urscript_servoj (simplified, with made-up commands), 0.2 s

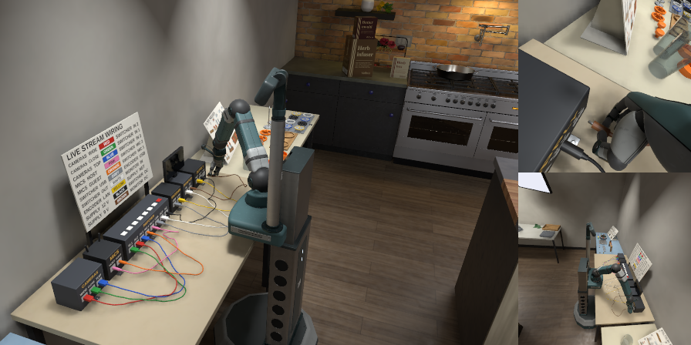R joints 42 37 107 24 58, 472 -321 883, 24 47 -85, -5 -87 -49, 1, tips 18 34 107, 19 56 108, 7 45 62. Torso joints 647. Base. Camera -487 1522 2043, 30 -83 -48, -93 -36 3
servoj([0.7314, 0.6517, 1.8591, 0.4103, 1.0119])
rq_move(252)
set_thumb([0.018, 0.034, 0.107])
set_index([0.019, 0.056, 0.108])
set_middle([0.007, 0.045, 0.062])
set_torso([0.647])
set_base([0.000, 0.000, 0.0000])

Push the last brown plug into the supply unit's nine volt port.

servoj([0.7205, 0.6443, 1.8851, 0.3268, 0.9860])
rq_move(254)
set_thumb([0.019, 0.042, 0.104])
set_index([0.020, 0.050, 0.104])
set_middle([0.007, 0.045, 0.063])
